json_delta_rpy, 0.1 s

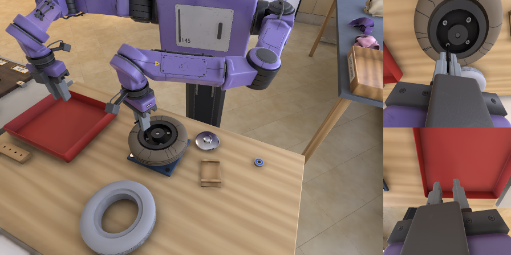R 431 -420 171, 0 0 -100, 0 -100 0, 25. L 479 -113 153, 0 0 -100, 49 87 0, 8. Base. Camera 898 123 637, -67 -13 -73, -22 98 2

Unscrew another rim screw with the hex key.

{"left": {"position": {"x": -1.1, "y": -0.9, "z": -0.2}, "rotation": {"roll": 0.0, "pitch": 0.1, "yaw": -10.8}, "grip": 0.00}}
